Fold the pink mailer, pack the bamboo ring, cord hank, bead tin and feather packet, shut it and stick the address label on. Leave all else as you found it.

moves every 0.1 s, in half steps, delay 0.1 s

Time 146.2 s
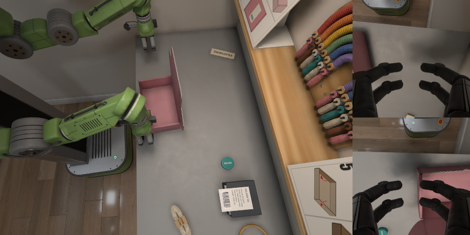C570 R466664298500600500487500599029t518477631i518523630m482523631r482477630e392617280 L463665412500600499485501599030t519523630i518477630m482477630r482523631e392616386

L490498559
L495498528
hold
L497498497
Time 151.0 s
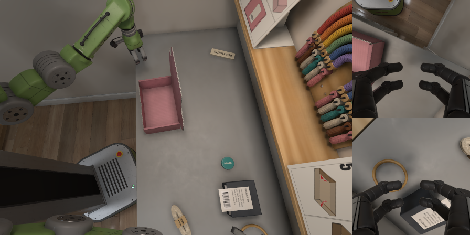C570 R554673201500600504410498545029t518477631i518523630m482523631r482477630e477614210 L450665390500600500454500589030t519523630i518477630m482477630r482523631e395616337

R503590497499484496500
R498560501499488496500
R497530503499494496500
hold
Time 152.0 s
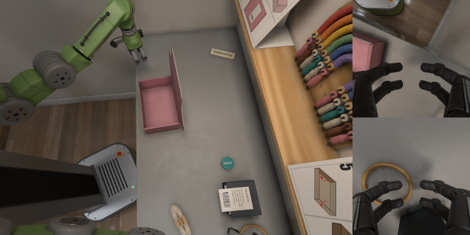C570 R554687200501600504407500537029t518477631i518523630m482523631r482477630e477620210 L450665390500600500454500589030t519523630i518477630m482477630r482523631e395616337

hold
hold
R501514507
R503530510
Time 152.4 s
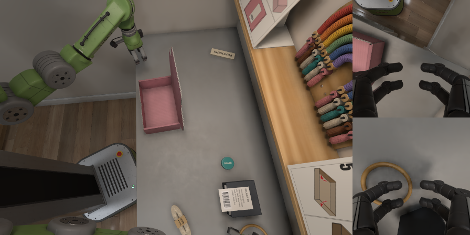C570 R554688201502600504407500537029t518477631i518523630m482523631r482477630e477620210 L450665390500600500454500589030t519523630i518477630m482477630r482523631e395616337

R502542509
R501538504
R497524503
hold
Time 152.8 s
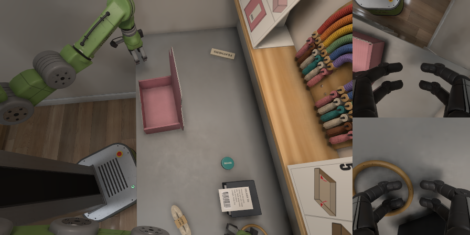C570 R555695202501600504407500537029t518478630i518523630m482523631r482477630e479620210 L450665390500600500454500589030t519523630i518477630m482477630r482523631e395616337

hold
R496504501t500503501i500498501m500497500r500502500
Rt500505500i500496501m500495500r500505500
Rm500495500
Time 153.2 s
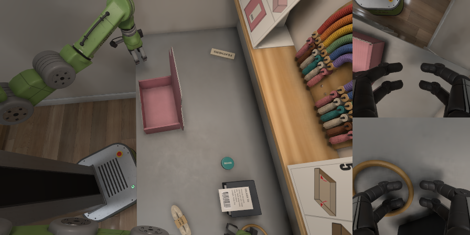C570 R555695202502600503407500536025t518480630i518521630m482521631r482479630e479620211 L450665390500600500454500589030t519523630i518477630m482477630r482523631e395616337

Ri500496501m500495500r500505501
Rt500502501i500496501m500495500r500505500
Rt500502501i500496501m500495500r500505500
Rt500503501i500496501m500495500r500505500
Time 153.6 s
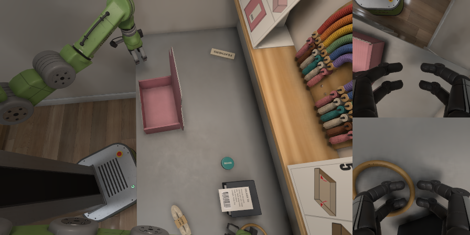C570 R555695202502600503407500537017t518483630i518516630m482515631r482485631e479620211 L450665390500600500454500589030t519523630i518477630m482477630r482523631e395616337

Rt500503501i500496501m500495500r500505500
Rt500503501i500496501m500495500r500505500
Rt500503501i500496501m500500499r500500499
Rt500504500i500495500
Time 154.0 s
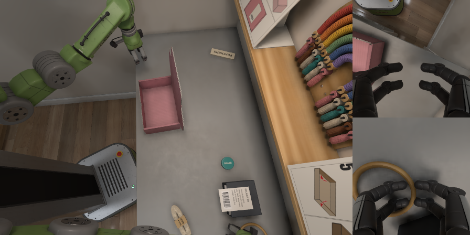C570 R555695202502600503407501536009t518487631i518512631m482512631r482487631e479620211 L450665390500600500454500589030t519523630i518477630m482477630r482523631e395616337

Rt500499500i500499500m500498499r500502499
Rt500501499i500497498m500494498r500506498
Rt500503498i500494497m500491497r500509497
Rt500504497i500493496m500491495r500510495
R494496500t500504498
R494488500
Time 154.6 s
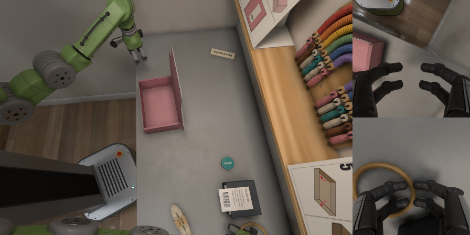C570 R555695203502600504407500537006t518487629i518510629m482510630r482488630e478620211 L450665390500600500454500589030t519523630i518477630m482477630r482523631e395616337

R497480500r500509496
R497478500i500494497
R497476500
R497476500
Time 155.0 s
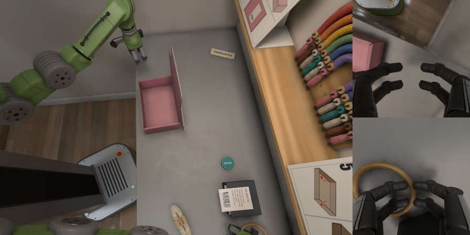C570 R555692202502600504407500536006t518487630i518510629m482510630r482489631e478620211 L450665390500600500454500589030t519523630i518477630m482477630r482523631e395616337

R497476500
R497476500
R497482500
hold
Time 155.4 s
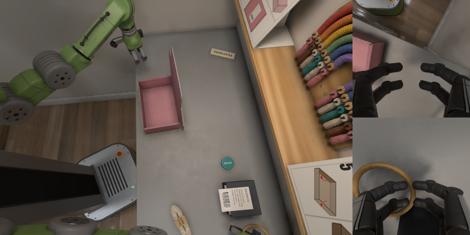C570 R555688202502600504407500537006t518487630i518510629m482510630r482489631e477619211 L450665390500600500454500589030t519523630i518477630m482477630r482523631e395616337

hold
hold
R497468500500506500500
R496434501500512500500
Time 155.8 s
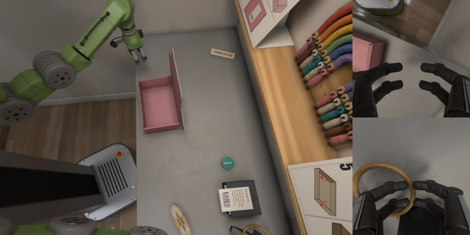C570 R555686202501600504407500538006t518487630i518510629m482510630r482489631e477619211 L450665390500600500454500589030t519523630i518477630m482477630r482523631e395616337

R491402508500520500500
R480396520500524500500
R457420548500526500500i500495498m500491495r500509495
R432458574501526502500e443518538
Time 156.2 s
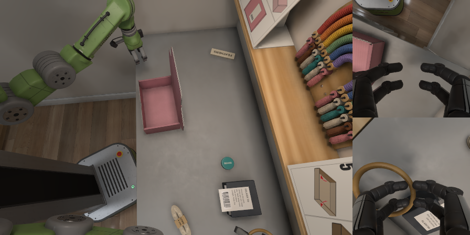C570 R551667207503600503415501552006t518487630i518510629m482510630r482489631e473615213 L450665390500600500454500589030t519523630i518477630m482477630r482523631e395616337

R417486590501526504500e433534542
R415496594500526503500
R413504595500526503500
R413504595503526503500
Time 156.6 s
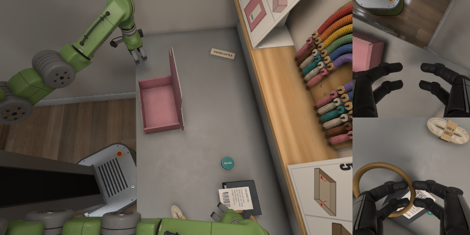C570 R534665225504600502426502567006t518487630i518510630m482510630r482489631e457622222 L450665390500600500454500589030t519523630i518477630m482477630r482523631e395615337

R413502593503526503500
R415502594503526503500
R413504595503526503500
R413504595501526502500
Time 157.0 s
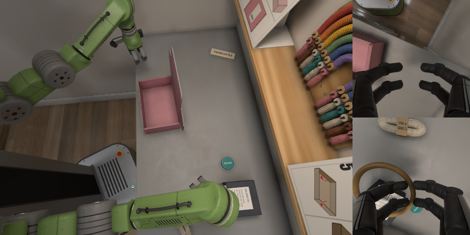C570 R517666245504600502439501580006t518487630i518510630m482510630r482489631e442623227 L450665390500600500454500589030t519523630i518477630m482477630r482523631e395615337

R415502594501526502500e445504518
R415502594503526503500e453508516
R415504594503526503500e461510515
R413504593501526504500e464510513
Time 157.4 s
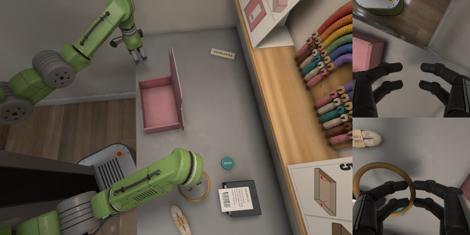C570 R500667264504600501455501589006t518487630i518510630m482510630r482489631e431625230 L450665390500600500454500589030t519523630i518477630m482477630r482523631e395616337

R415502594501526502500e469506513
R416502596501526502500e477504517
R424502602501526502500e492502528
R439500607503526503500e504494539
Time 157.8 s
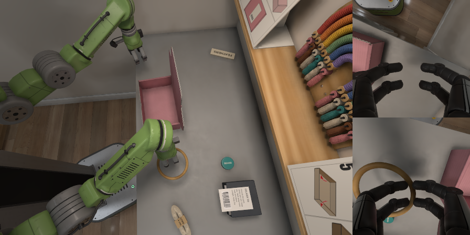C570 R484667284505600500472501596006t518487630i518510629m482510630r482489631e426626234 L450665390500600500454500589030t519523630i518477630m482477630r482523631e395616337

R459496615503522503500e518482555
R474494620501516502500i500496498m500490494
R483492625501510502500
R485492626503504500500
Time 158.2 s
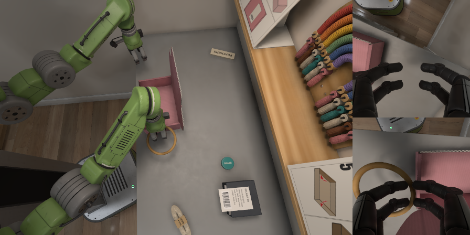C570 R477667308504600499484501599006t518487630i518510630m482510630r482489631e431621248 L450665390500600500454500589030t519523630i518477630m482477630r482523631e395616337

R483490625
R485496621
R488526603
R490562580
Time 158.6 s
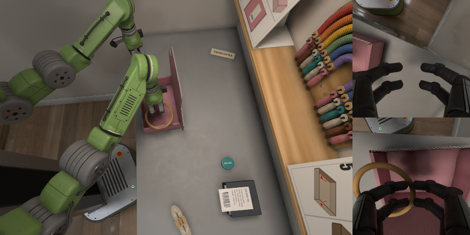C570 R475668333503600499485501599006t518487630i518510630m482510630r482489631e436616266 L450665390500600500454500589030t519523630i518477630m482477630r482523631e395616337

R494596542
R496608514
R499594498
R500564497
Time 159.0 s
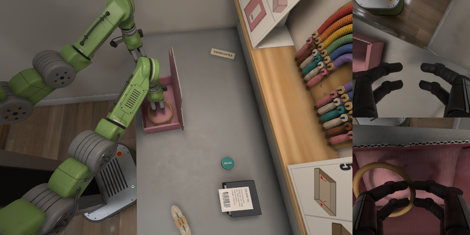C570 R474688338503600499485501599006t518487630i518510630m482510630r482489631e436622270 L450665390500600500454500589030t519523630i518477630m482477630r482523631e395616337

R500538497
R499524498
R499510498
Rt500502499i500497499m500492495r500507496
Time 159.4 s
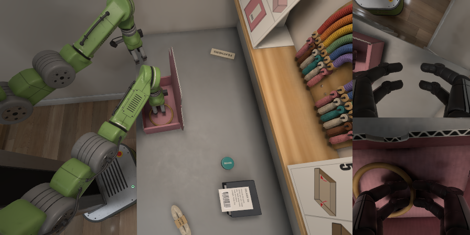C570 R474694339504600500485500599006t518487630i518510630m482510630r482489631e436624270 L450665390500600500454500589030t519523630i518477630m482477630r482523631e395616337

Rt500501500i500499500m500497499r500502499
Rt500499500i500501500m500501500r500499500
Rt500498500r500499500
Rt500498500i500502500m500502500r500498500
